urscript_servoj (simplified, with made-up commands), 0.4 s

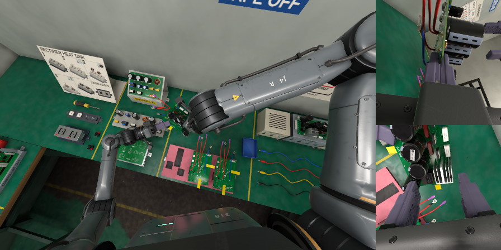R joints 109 20 -109 128 -70 -17 -34, 413 -47 289, 39 10 -91, 71 -66 23, 56. L joints 2 20 -5 91 -70 18 62, 442 70 189, 25 -97 -1, -57 -15 80, 2. Torso joints 513. Base. Camera 211 -7 818, 31 -4 -95, -14 -99 0
right: servoj([1.9015, 0.3564, -1.9080, 2.2339, -1.2200, -0.3051, -0.5852])
right: rq_move(103)
left: servoj([0.0422, 0.3410, -0.0875, 1.5850, -1.2132, 0.3085, 1.0773])
left: rq_move(250)
set_torso([0.513])
set_base([0.000, 0.000, 0.0000])

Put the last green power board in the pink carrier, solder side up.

right: servoj([1.9039, 0.1397, -1.8782, 2.0879, -1.2258, -0.2551, -0.5033])
left: servoj([0.0228, 0.3829, -0.0771, 1.5984, -1.2120, 0.3594, 1.3013])
left: rq_move(255)
